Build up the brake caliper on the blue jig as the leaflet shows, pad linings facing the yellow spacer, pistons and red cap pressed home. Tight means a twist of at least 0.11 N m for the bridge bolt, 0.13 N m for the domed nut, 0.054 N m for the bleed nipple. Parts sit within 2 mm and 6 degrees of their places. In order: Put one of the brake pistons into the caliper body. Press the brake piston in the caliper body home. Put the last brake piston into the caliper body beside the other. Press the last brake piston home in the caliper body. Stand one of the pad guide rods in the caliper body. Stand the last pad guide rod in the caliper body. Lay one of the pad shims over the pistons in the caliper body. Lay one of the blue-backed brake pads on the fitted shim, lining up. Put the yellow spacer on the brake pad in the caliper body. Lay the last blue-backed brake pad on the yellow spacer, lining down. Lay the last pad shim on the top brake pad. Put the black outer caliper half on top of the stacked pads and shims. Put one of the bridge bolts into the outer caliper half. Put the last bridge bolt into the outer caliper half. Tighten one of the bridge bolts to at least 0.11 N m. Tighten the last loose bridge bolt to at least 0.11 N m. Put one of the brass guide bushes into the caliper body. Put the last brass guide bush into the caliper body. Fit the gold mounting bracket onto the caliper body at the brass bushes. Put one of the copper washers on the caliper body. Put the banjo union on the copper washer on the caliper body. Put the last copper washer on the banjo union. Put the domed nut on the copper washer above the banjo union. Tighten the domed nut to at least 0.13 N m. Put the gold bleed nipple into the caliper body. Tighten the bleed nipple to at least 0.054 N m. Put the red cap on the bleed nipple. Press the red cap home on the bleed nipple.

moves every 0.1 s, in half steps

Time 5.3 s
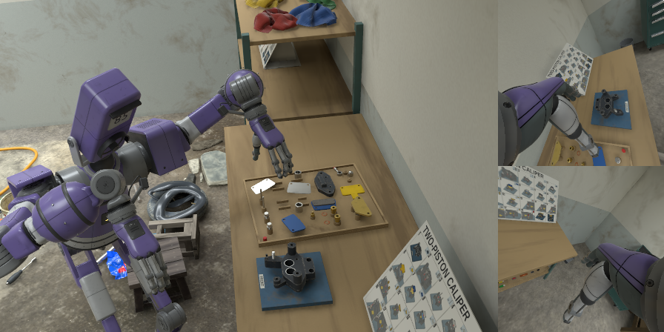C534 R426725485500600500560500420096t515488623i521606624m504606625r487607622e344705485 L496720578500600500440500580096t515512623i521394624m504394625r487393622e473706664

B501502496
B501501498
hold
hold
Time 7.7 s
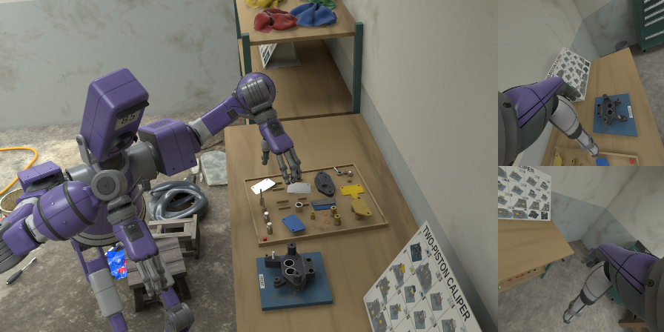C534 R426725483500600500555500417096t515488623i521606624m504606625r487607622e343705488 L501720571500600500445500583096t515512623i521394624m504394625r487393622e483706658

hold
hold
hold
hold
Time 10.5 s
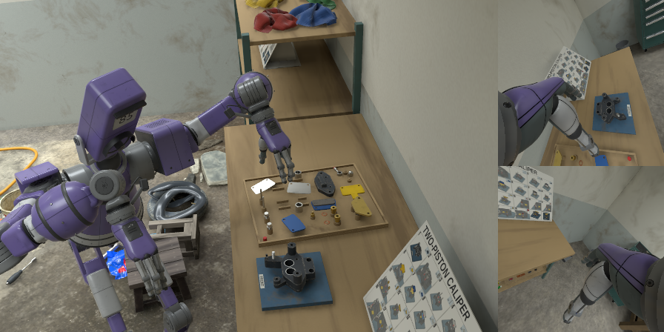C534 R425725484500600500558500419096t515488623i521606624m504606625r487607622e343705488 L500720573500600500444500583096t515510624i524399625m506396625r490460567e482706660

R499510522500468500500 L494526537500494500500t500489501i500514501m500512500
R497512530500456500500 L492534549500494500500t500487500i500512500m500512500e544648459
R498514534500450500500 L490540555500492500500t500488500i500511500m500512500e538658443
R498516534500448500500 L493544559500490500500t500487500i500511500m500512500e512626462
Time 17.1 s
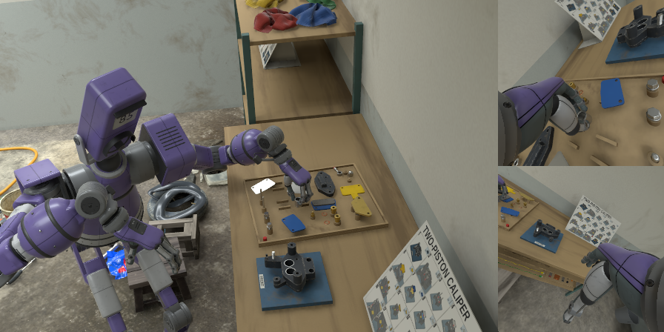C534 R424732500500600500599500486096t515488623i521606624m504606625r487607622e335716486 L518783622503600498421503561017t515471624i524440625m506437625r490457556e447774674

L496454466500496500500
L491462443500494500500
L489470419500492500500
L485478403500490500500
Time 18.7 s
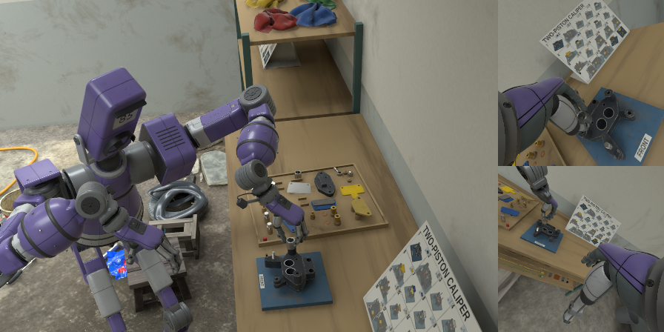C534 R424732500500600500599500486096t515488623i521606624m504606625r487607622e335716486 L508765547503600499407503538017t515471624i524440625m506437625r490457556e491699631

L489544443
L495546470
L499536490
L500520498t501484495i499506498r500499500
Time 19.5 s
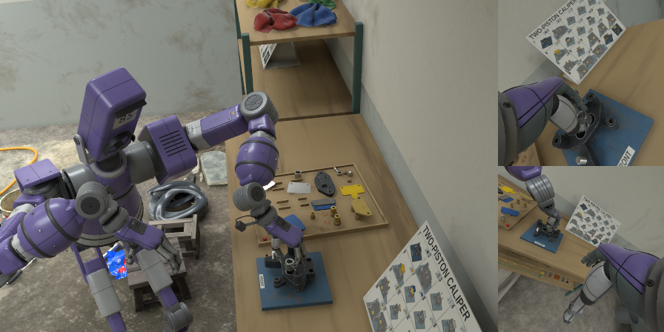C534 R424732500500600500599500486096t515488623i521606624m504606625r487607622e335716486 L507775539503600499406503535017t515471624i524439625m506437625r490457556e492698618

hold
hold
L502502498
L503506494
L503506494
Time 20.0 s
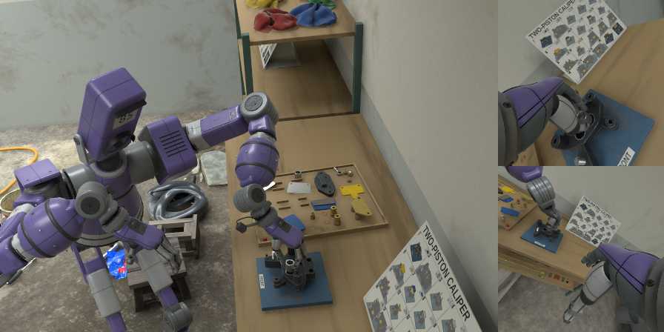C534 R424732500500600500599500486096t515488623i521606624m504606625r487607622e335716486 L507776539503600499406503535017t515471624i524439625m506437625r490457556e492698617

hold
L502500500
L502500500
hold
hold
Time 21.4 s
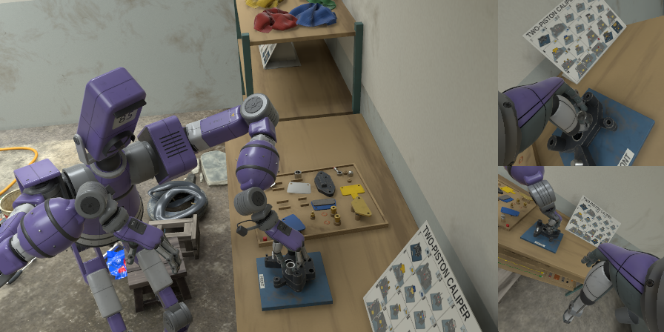C534 R424732500501600500599500486096t515488623i521606624m504606625r487607622e335716486 L507778538503600500406503535017t515471624i524440625m506438625r490457556e492699615

L502512500
L502518500
L500512500
L500504500
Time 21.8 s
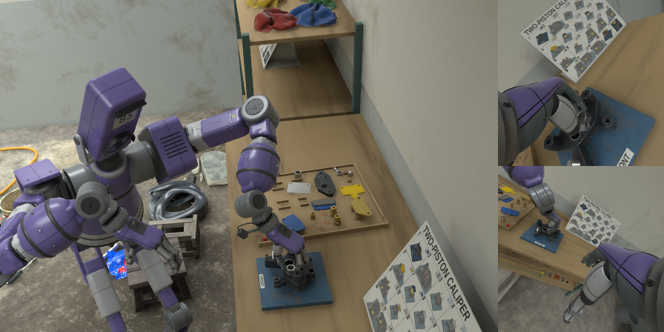C534 R424732500500600500599500486096t515488623i521606624m504606625r487607622e335716486 L507780538503600500406503535017t515471624i524440625m506438625r490457556e492700615

hold
hold
L500500500500502500500t500487497i499504499m499506498
Lt500496499i500501500m500502499
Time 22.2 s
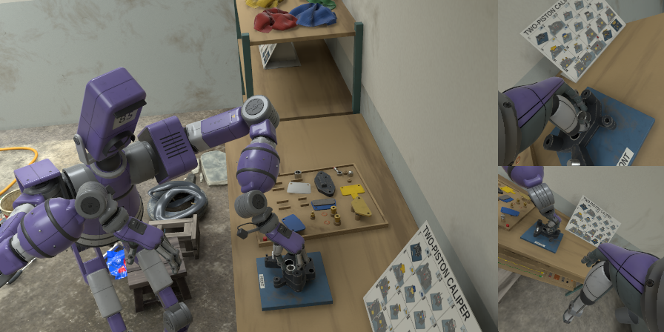C534 R424732500500600500599500486096t515488623i521606624m504606625r487607622e335716486 L507780538503600499407503536018t515471624i524439625m506437625r490457556e492700615

L500494500500500502500t500501500i500499500m500499500
L500486500t500501500i500499500
L500480500502500504500t500502500i500498500m500498500
L498482500t500502500i500498500m500498500
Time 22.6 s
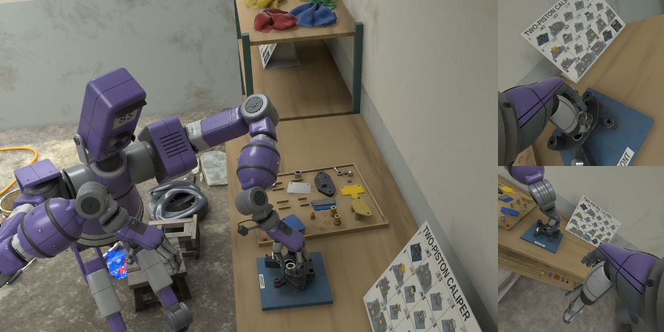C534 R424732500500600500599500486096t515488623i521606624m504606625r487607622e335716486 L507777538501600500406501535022t515473624i524437625m506435625r490457556e492699616

L498488500500500502500t500503500i500497500m500496500
L500494500500500502500t500502500i500495500r500502503
Lr500501505
Li500497500r500501505
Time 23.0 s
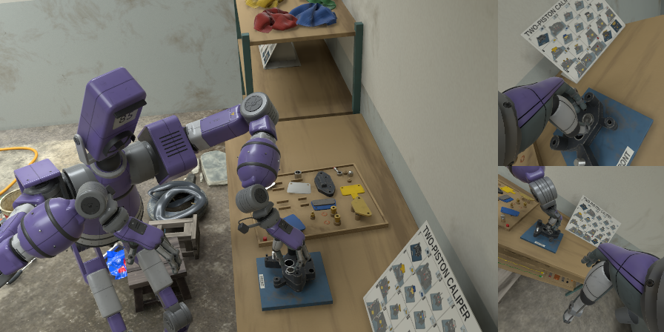C534 R424732500500600500599500486096t515488623i521606624m504606625r487607622e335716486 L507776538500600501406500535028t515475624i524433625m506432625r490458560e492698616

Lm500499500r500501506
Li500499500
Lr500502504
hold
hold
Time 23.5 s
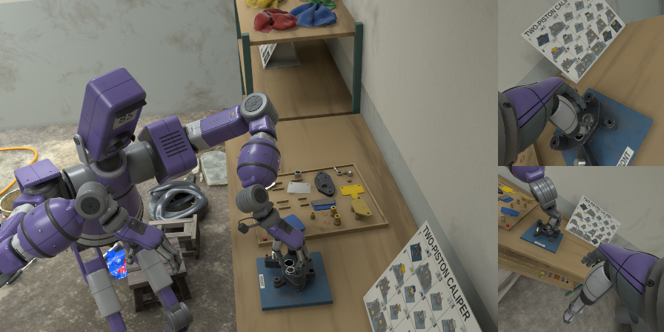C534 R424732500500600500599500486096t515488623i521606624m504606625r487607622e335716486 L507776538500600501406500535029t515476624i524431625m506431625r490460565e492698616

Lt500494500i500505500m500505500r500500501
Lt500489500i500511500m500511500
Lt501496500i500501500m500502500
Lt501487497i499505499m500506498r500499498
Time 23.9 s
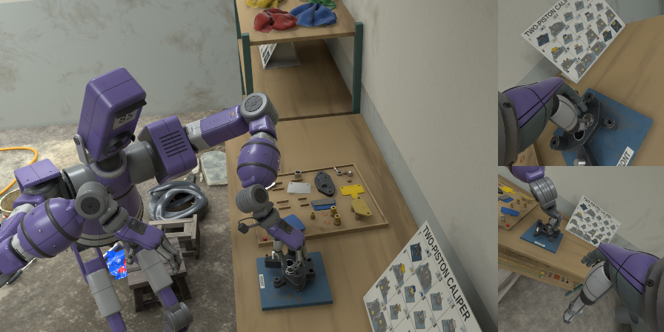C534 R424732500500600500599500486096t515488623i521606624m504606625r487607622e335716486 L507776538500600501406500535016t515468624i524437625m506437625r490460566e492698616

Lt500498500i500503500m500503500r500499500
Lt500498500i500504500r500500501
Lt500501501i500503500m500503501r500501501
Lt501492497i499504498m500504498r500500499
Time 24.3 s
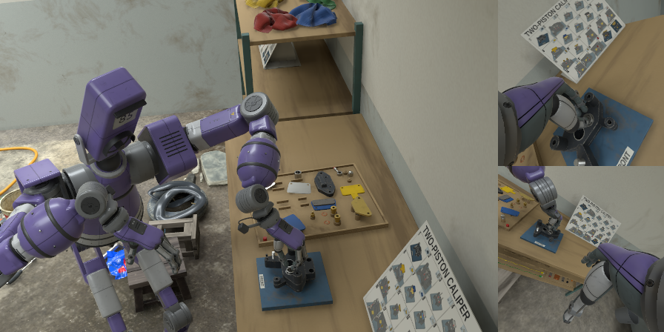C534 R424732500500600500599500486096t515488623i521606624m504606625r487607622e335716486 L507776538500600501406500535008t515465624i524441625m506442625r490460566e492698616

Lt500500501i500501500m500501500r500500499
Lt500495499i500502500m500503499
L498504500t501488495i499506498m499507497r500500498
L498514502t500502501i500500501m500499501r500500501
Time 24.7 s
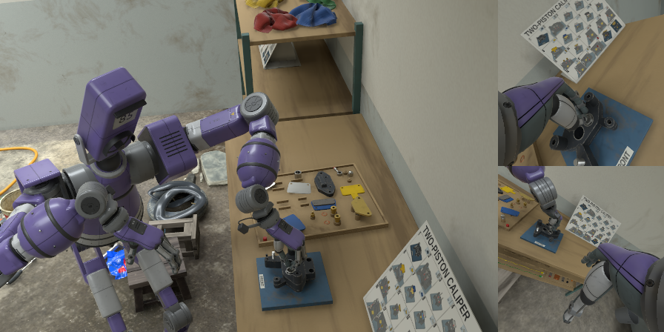C534 R424732500500600500599500486096t515488623i521606624m504606625r487607622e335716486 L507777538500600501406500535000t516456621i523446624m506447623r490460564e492698616

L498520502498498500500
L500520500t499508503
L500520500500500500500
L500522500
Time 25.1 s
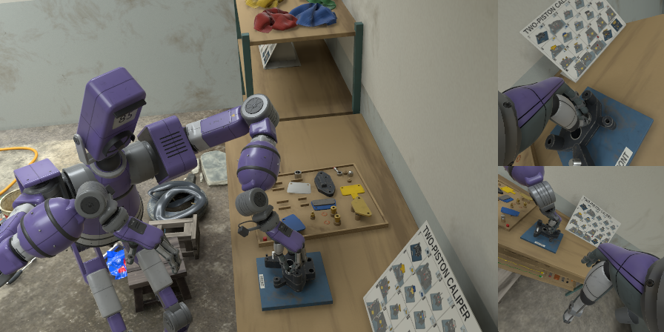C534 R424732500501600500599499486096t515488623i521606624m504606625r487607622e335716486 L507779538501600499406501535005t515464624i523444625m506444625r490460566e492699616

L498526502i501498500m500498501
L498530502m500497501
L498532502i501496501
Lm500495502
Li501495502
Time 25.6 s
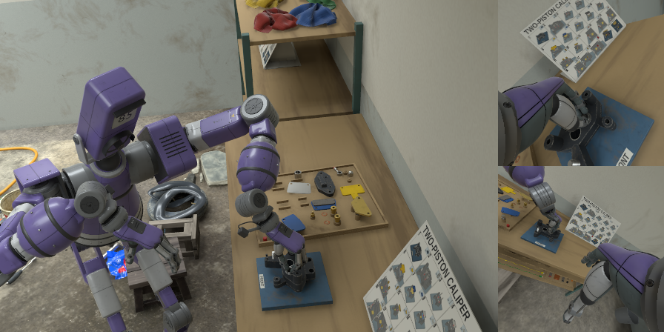C534 R424732500501600500599499486096t515488623i521606624m504606625r487607622e335716486 L507780538502600499406502535005t514464624i523445624m506444624r490460566e492700615

Lt501500500i502494502
Lm501494502
Li502493503m501494503
Lm501494503
Li503493503m501494503
Li503492503m501494503
L498522504t502507500i503484503m500486503
L498506502t502514500i503476502m500479503
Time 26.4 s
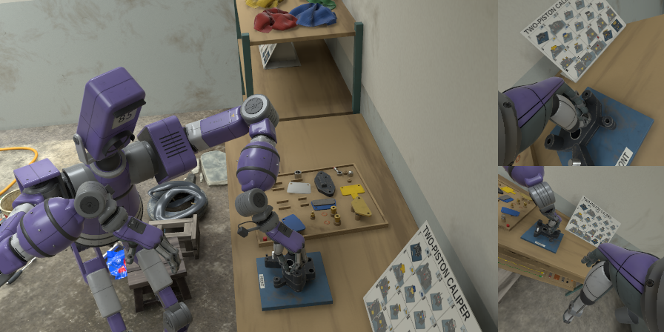C534 R424732500501600500599499486096t515488623i521606624m504606625r487607622e335716486 L507779538501600499406501535010t516467624i523443625m507440625r490460566e492700615

L498484502t501521500i504469501m500473502
L502458500t499513500i501476500m500475501
L501440506500502500500t499505500i499488498m500497499
L500442520500506500500t499499500i497505499m500507498
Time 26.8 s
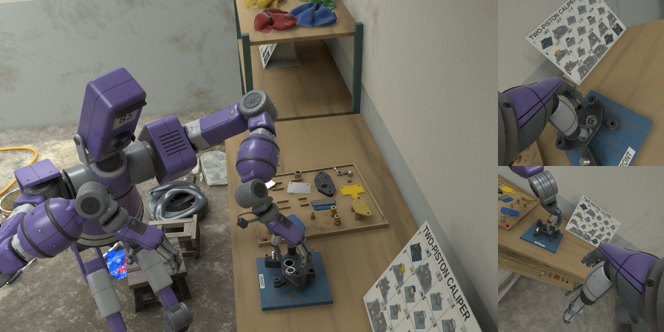C534 R424732500501600500599500486096t515488623i521606624m504606625r487607622e335716486 L507771539501600500407501536051t516482624i525414625m507417626r490460566e491697618

L505462540500514500500i498510500m500511499
L507484560500522500500i499511500
L509500579500528500500i500506500
L509504594500532500500e492614636
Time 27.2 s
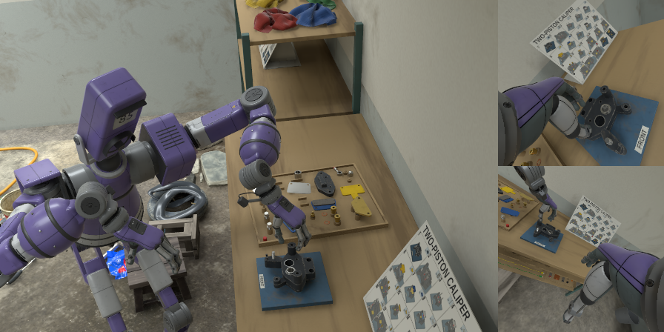C534 R424732500501600500599500486096t515488623i521606624m504606625r487607622e335716486 L509768553501600500414501551040t515481624i524426625m507426625r490460566e491703637

L509506598500534500500e479664635
L507508592500534498500e462690607
L509508592500534498500e443684579
L512508599502534500500
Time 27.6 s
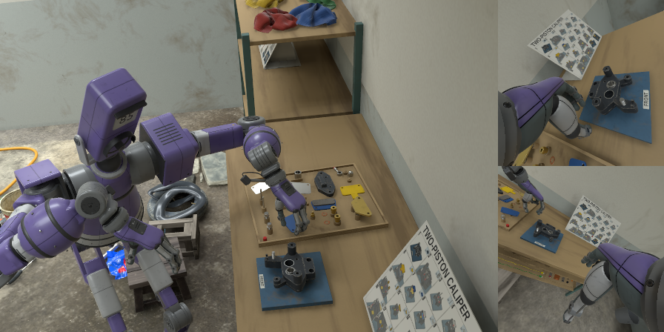C534 R424732500501600500599500486096t515488623i521606624m504606625r487607622e335716486 L510769572502600498429503570040t515481624i524426625m507426625r490460566e484739660

L512508607502532500500
L510508608500530500500
L511508609500530500500
L513508613502528500500
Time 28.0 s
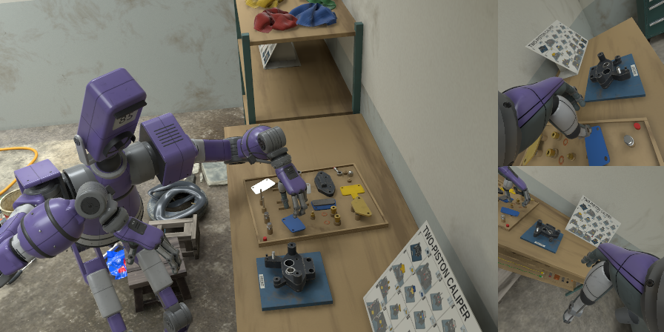C534 R424732500501600500599500486096t515488623i521606624m504606625r487607622e335716486 L512770594501600497446504584040t515481624i524426625m507426625r490460566e468762668

L513506611502524500500
L513506611502520500500
L511506615502518500500
L511506613502514500500
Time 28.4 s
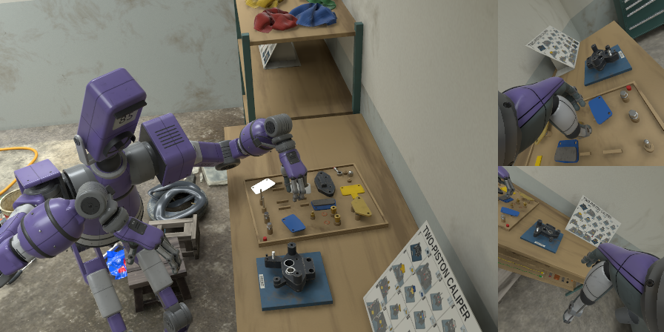C534 R424732500501600500599500486096t515488623i521606624m504606625r487607622e335716486 L514772617502600496459504591040t515481624i524426625m507426625r490460566e458769672

L511506615502512502500
L511506615502510502500e470480534
L511506613502506500500e469462544
L511504615502504500500e471456544
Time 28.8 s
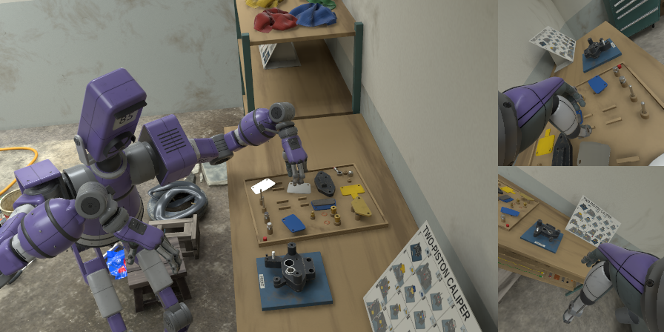C534 R424732500501600500599500486096t515488623i521606624m504606625r487607622e335716486 L516773640502600496464504593040t515481624i524426625m507426625r490460566e451766678

L511504611500504500500e480460533
L513504611500504500500e483456530
L512508601502504500500e490464521
L508516586502504500500e494470517
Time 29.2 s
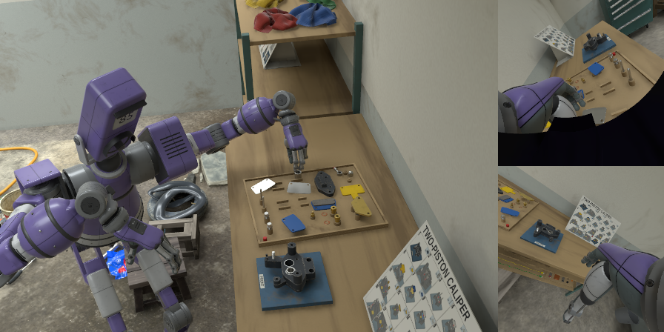C534 R424732500501600500599500486096t515488623i521606624m504606625r487607622e335716486 L519775662501600496467504594040t515481624i524426625m507426625r490460566e447758684

L506526566e492474515
L504534538e491486509
L502534518
L500524504
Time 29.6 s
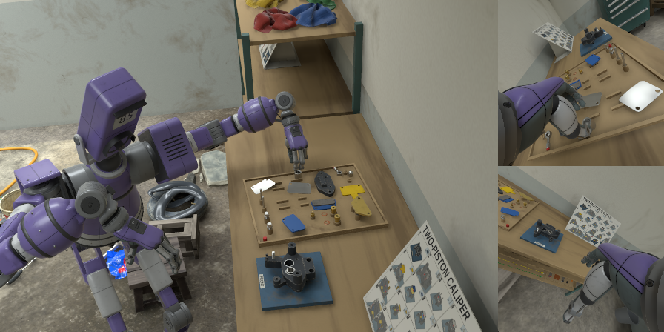C534 R424732500500600500599500486096t515488623i521606624m504606625r487607622e335716486 L519781670501600496468504595040t515481624i524426625m507426625r490460566e446755685

L500512500
hold
L500502500
hold
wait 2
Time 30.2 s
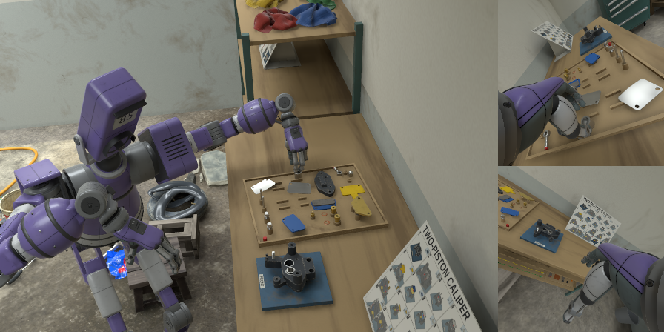C534 R424732500500600500599500486096t515488623i521606624m504606625r487607622e335716486 L519782670501600497468504595040t515481624i524426625m507426625r490460566e446756685

L502500500500482500500
L502500500500466500500
L500498500500458500500
L500498500500460500500
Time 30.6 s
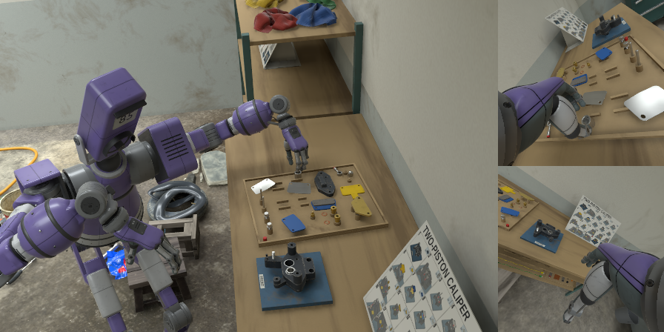C534 R424732500500600500599500486096t515488623i521606624m504606625r487607622e335716486 L519782670502600497447503585040t515481624i524426625m507426625r490460566e441758686

L502500500500470500500
L502500498500484500500
L500500498500494500500
L500500500500498500500
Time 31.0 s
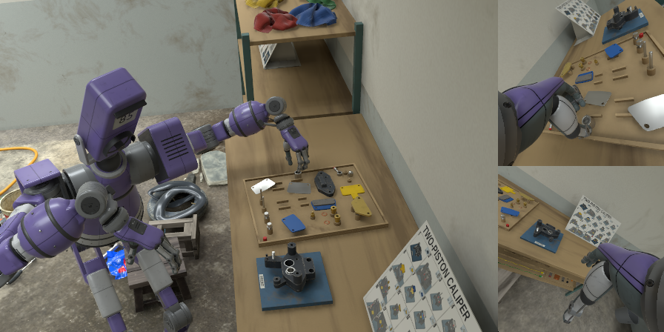C534 R424732500500600500599500486096t515488623i521606624m504606625r487607622e335716486 L520782669502600497438503579040t515481624i524426625m507426625r490460566e438760686

hold
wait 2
L504512502
L508522503
L508528503
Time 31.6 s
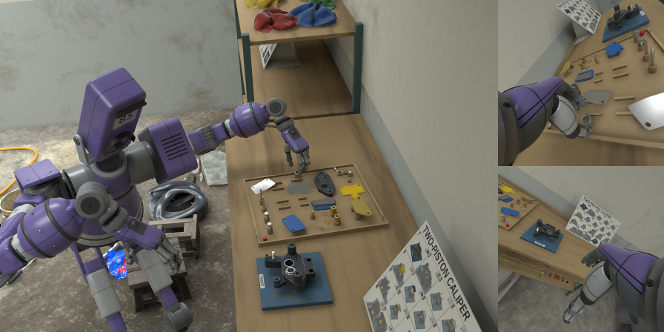C534 R424732500500600500599500486096t515488623i521606624m504606625r487607622e335716486 L520784670502600497438503578040t515481624i524426625m507426625r490460566e438760686

L504526502
L500526500
L500522500
L500514500
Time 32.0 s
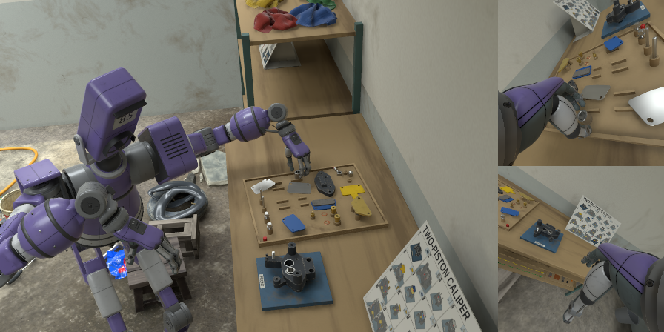C534 R424732500500600500599500486096t515488623i521606624m504606625r487607622e335716486 L521789670502600497438503578040t515481624i524426625m507426625r490460566e438762685

hold
hold
hold
Lt500496500i500504500m500505500
hold
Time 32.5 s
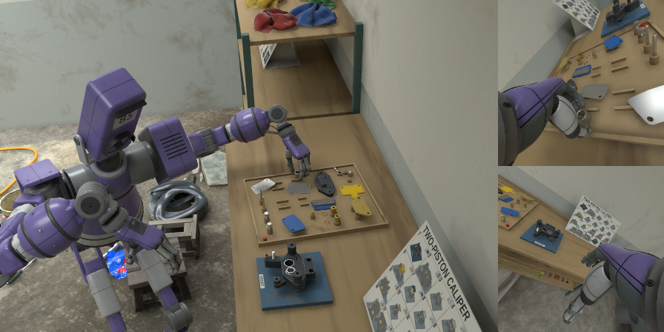C534 R424732500500600500599500486096t515488623i521606624m504606625r487607622e335716486 L521790670502600497438503578036t515479624i524428625m507428625r490460566e438762685

Lt500496500i500504500m500505500
Lt500496500i500504500m500505500
Lt500496500i500504500m500505500
Lt500496500i500504500m500505500
